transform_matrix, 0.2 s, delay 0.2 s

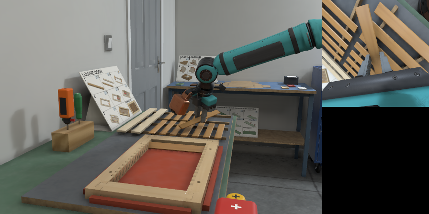R 596 -254 81, 8 -37 -93, -64 69 -33, 25. Camera 662 1038 387, 8 -98 -20, -100 -8 0
matrix: -0.762 -0.643 0.082 0.596 -0.622 0.691 -0.368 -0.254 0.180 -0.331 -0.926 0.081; gripper: 0.025

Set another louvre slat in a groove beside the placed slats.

matrix: -0.929 -0.368 0.037 0.634 -0.332 0.783 -0.526 -0.153 0.165 -0.501 -0.849 0.084; gripper: 0.000
